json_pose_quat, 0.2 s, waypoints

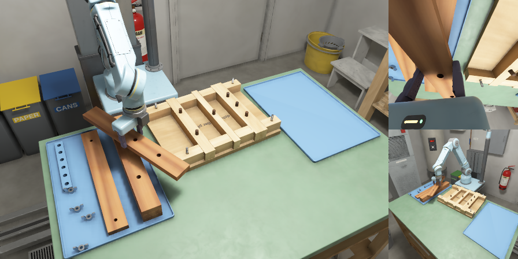R 511 -51 120, 0 0 -100, -46 89 0, 57. Base. Camera 1234 -187 821, -66 30 -69, 41 91 0
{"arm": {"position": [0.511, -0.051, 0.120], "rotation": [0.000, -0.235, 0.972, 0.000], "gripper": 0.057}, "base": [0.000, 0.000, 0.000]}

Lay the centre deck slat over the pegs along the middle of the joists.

{"arm": {"position": [0.501, -0.012, 0.121], "rotation": [0.000, -0.311, 0.950, 0.000], "gripper": 0.048}}
